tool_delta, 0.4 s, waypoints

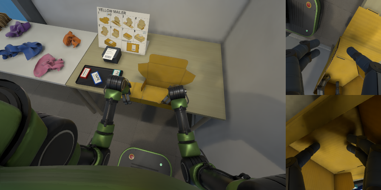R 165 785 410, -22 97 12, -61 -4 -79, 54, tips 0 -37 145, 12 35 146, -12 35 147. L -89 738 393, 18 98 -12, -2 13 99, 55, tips 0 37 146, 12 -35 146, -12 -35 147. Base. Camera 806, 0 87 49, 100 0 0

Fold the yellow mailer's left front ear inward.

R504502506500500500503t500501501i500508502m500500500 L482542518500498488499t500500500i500500501m500500499 B500500500
